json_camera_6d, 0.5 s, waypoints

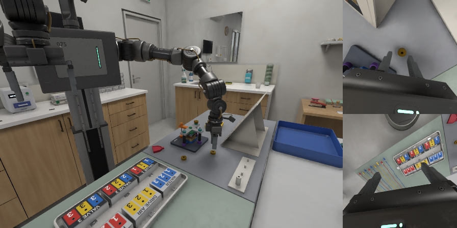R -340 -58 428, 3 94 33, 80 -22 55, 110. L 217 155 791, 3 94 33, -12 33 -93, 42. Camera 465, -3 -94 -33
{"right": {"position": [-0.340, -0.058, 0.428], "rotation": [-0.596, -0.252, 0.763, 0.803, -0.220, 0.554], "gripper": 0.110}, "left": {"position": [0.217, 0.155, 0.791], "rotation": [0.992, 0.014, -0.125, -0.123, 0.334, -0.935], "gripper": 0.042}}

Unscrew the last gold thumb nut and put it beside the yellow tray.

{"right": {"position": [-0.340, -0.058, 0.428], "rotation": [-0.596, -0.251, 0.763, 0.802, -0.220, 0.555], "gripper": 0.110}, "left": {"position": [0.216, 0.079, 0.842], "rotation": [0.445, 0.286, -0.849, -0.895, 0.167, -0.413], "gripper": 0.042}}
